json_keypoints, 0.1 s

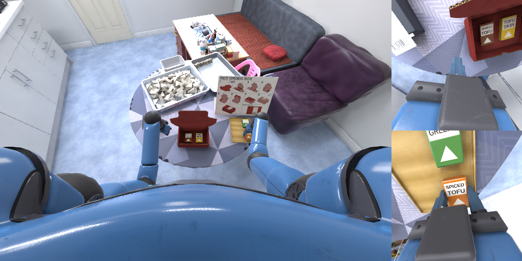R 525 -392 25, 2 -1 -100, -2 -100 1, 50. L 475 184 147, 15 -11 -98, -43 -90 4, 0. Base. Head 0 62. Camera 94 0 897, 47 0 -88, 0 -100 0
{"right": {"points": [523.2, -391.3, 145.4, 525.8, -357.1, 25.2, 524.4, -426.8, 25.6]}, "left": {"points": [457.3, 197.3, 265.0, 470.5, 175.2, 147.4, 479.0, 193.3, 146.7]}, "base": [0.0, 0.0, 0.000], "head": [-0.001, 1.082]}

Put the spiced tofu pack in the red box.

{"right": {"points": [523.4, -391.3, 149.0, 525.9, -359.3, 28.9, 524.6, -424.7, 29.2]}, "left": {"points": [457.4, 197.1, 264.9, 470.6, 175.0, 147.2, 479.2, 193.3, 146.5]}, "base": [-0.1, 0.0, 0.000]}
